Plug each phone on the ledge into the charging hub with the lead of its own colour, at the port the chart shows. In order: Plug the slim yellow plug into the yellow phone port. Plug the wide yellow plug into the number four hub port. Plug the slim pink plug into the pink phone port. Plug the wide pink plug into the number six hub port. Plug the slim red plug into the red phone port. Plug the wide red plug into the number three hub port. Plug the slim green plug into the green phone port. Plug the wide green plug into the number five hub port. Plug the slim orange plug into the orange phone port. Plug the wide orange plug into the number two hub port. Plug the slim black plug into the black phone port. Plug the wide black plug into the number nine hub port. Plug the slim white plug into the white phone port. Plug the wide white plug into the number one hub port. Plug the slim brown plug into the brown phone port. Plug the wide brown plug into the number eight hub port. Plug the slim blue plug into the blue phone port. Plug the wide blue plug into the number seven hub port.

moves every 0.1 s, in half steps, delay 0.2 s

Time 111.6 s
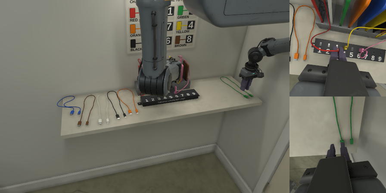C533 R647673529500600500593500538020e665573461 L519664513486587548596500527007e508587405

hold
L500500500
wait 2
Re491508495
Re475520483
R500500500e461528475
Re454528471
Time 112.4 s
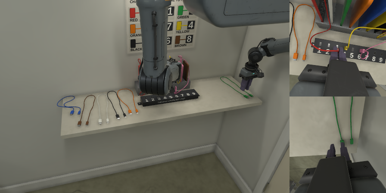C533 R647673530499600500593500538020e663575459 L519664513486587548596500527007e508588405

Re449528472
Re451526474
Re451522476
Re450520478
Re451516479
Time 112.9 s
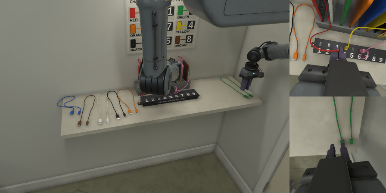C533 R647673529499600500593501538020e649582452 L518664513486587548596500527007e508587405

Re463512484
R500500500
hold
hold
hold
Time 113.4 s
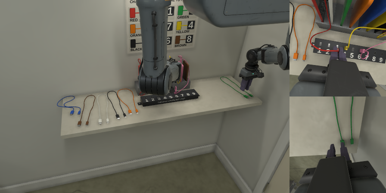C533 R647673529499600500593501538020e642585449 L518664513486587548596500527007e508587405

R508504500 L500508500
R521508498 L500518503
R538514494 L500526506
R552522494499500499500 L497526509
R559528492 L498518511
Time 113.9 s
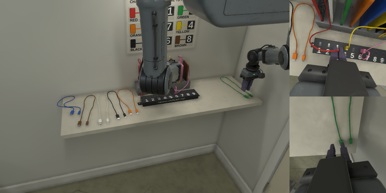C533 R650674529499600500593500538020e644584450 L518667514486587548596500527007e508587407

R555528494 L498506514
R537528496 L496502507
R515528498 L497504500
R501524499 L497506500
R501516501501500499480
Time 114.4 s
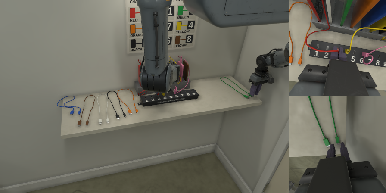C533 R663682527500600499593500538020e650582454 L518670516486587548596500527007e509587409

R501508501 L500502503
hold
L500504503
L499504504
L500504506
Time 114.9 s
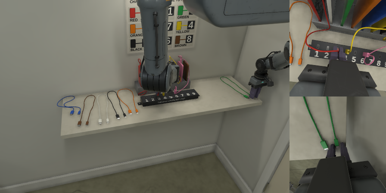C533 R663685527501600500593500538013e650582455 L518671516486587548596500527007e509587410

R500500500 L499504507
L499504504
L500506500
L499508499
L499512499
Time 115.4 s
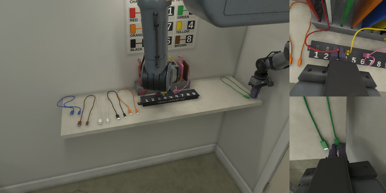C533 R663685527501600500593500538011e650582455 L517671517486587548596500527007e509587411

hold
hold
L499512499
L499516499
L499518499
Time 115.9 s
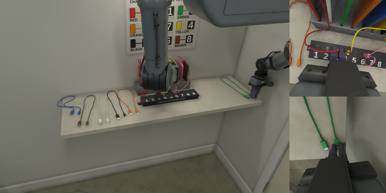C533 R663685527501600500593500538011e650582455 L518672517486586548596500527007e509587411

L499516499
hold
hold
L499510499
L500504500
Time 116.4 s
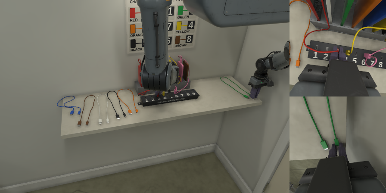C533 R663685527500600500593500538011e650582455 L518673517486586549596500527007e509587411

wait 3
Re483506498
Re467512494
Re464512494
Re467510494
Re473508497
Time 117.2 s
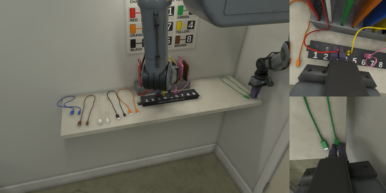C533 R663685527500600500593500538011e644584454 L518673517486586548596500527007e509587411

hold
hold
hold
L500504500499498499514
hold
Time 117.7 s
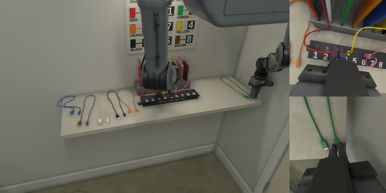C533 R663685527500600500593500538011e641584453 L518673517486586548596500527007e509587411

L501504499500500500500
hold
L500500500
hold
R500492500
R500474500
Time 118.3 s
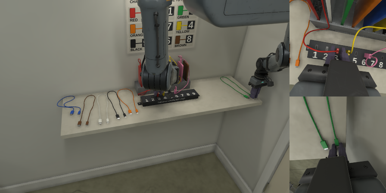C533 R663685527501600500593500538011e641584453 L518674517486587548596500527021e510587411

R490454502503500503500
R472436501512498508500
R453436500520496513500
R441456499528494517500
R448476501523496516500 Le486502503
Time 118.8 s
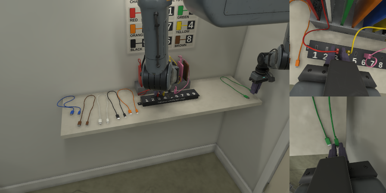C533 R659673528497600506592501539011e633587444 L518674517486587548596500527021e510587411

R473492500512498508500 Le468502505
Le456500509
R499500501 Le454498512
R490498502504498504500 L500496497e459498509
R465488500517496511500 L501482490e471500493
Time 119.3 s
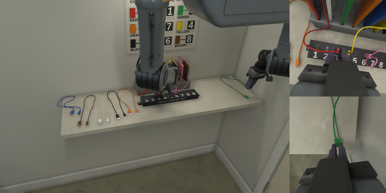C533 R651668528488597519591503541011e627587440 L518673517486586548596500528021e501587413

R441480499528496517500 L505466480500502500500e479500475
R431478498530496520500 L507446471503504500500e474500460
R431476501533494520500 L507426471504508501500
R432476503533494520500 L509412470507516501500
R432476500532494519500e487494464 L512406473509522503500
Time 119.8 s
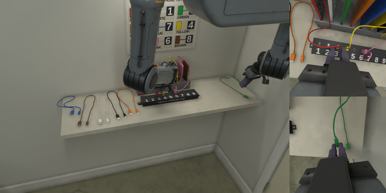C533 R638664528475589538589506545011e615587434 L519664512487586550597500525021e493587406

R431474501532494519500e510494454 L520404478509526503500
R434472501532494521500e517494456 L536412487507528501500
R432472500532494521500e509494464 L551432501504532501500
R433472498533494520500e506492467 L564450513501536501500
R432472497533494520500e506494473 L570466521499538501500
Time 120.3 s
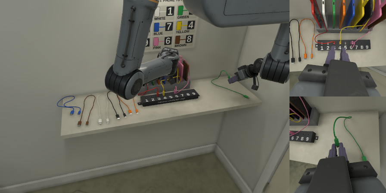C533 R617656528456565562585507553011e615585423 L527638506500582557600500499021e483584398

R435472497532494519500e509496478 L575476526496536502500
R433472498532494519500e509498487 L577482525496536502500
R435472497533492520500e507498495 L579480527497538500500
R435470497533494520500e511500500 L576482524496536502500
R436470495530494520500 L576480524496536502500
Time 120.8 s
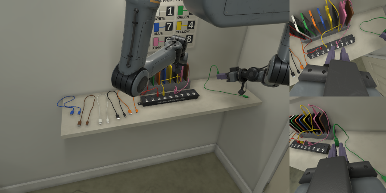C533 R600649528444538574581505559011e616584418 L546631512516584552595502468021e492587406

R438472494530494520500 L576480524497536500500
R442472495529494519500 L576482524494536500500
R455478496522496512500 L576482524496538502500
R472488498514496508500 L575488526497534500500e557488556
R486494498 L563510523496526502500
